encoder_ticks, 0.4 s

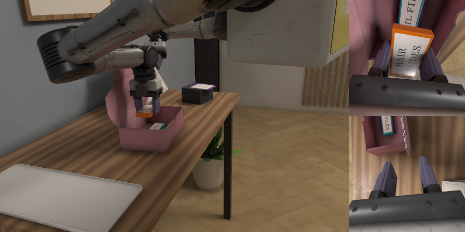R joints 68 24 -58 38 105 -99 -102, 650 -230 1002, -28 66 -69, 92 39 0, 40. L joints 69 15 -93 93 69 -83 12, 470 -7 903, 0 0 -100, -93 -38 0, 48. Torso joints 406. Base. Camera -195 646 1207, 61 -72 -34, -78 -63 -5
2827,2325,1392,2476,3242,922,892,40,2828,2222,991,3105,2832,1103,2180,48,406,0,0,2048

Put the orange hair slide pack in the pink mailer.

2827,2324,1392,2475,3242,922,892,40,2786,2115,978,2929,2804,1154,2126,38,406,0,0,2048
